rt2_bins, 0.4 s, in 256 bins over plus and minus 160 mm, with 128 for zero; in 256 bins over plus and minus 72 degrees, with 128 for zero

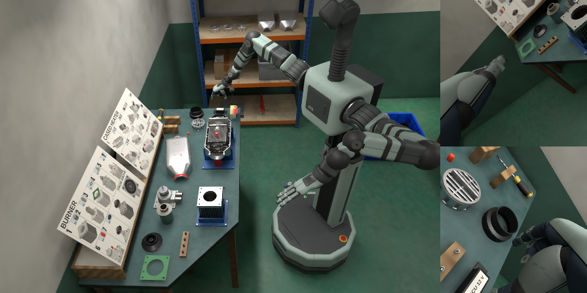R 287 -684 911, -3 -5 -100, 83 -56 1, 48, tips 12 -2 105, 12 80 106, 5 37 62, -9 34 55. L 453 327 1154, -1 0 -100, -97 26 1, 25, tips 46 -87 63, 22 -121 81, 4 -129 85, -15 -122 82. Base. Camera 959 849 2060, -29 -67 -68, -89 45 -7

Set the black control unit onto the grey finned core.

0 116 104 83 133 126 127 102 128 128 128 128 128 128 128 128 128 128 128 128 128 127 128 128 128 128 175 128 128 128 128 128 128 128 128 128 128 128 128 128 128 128
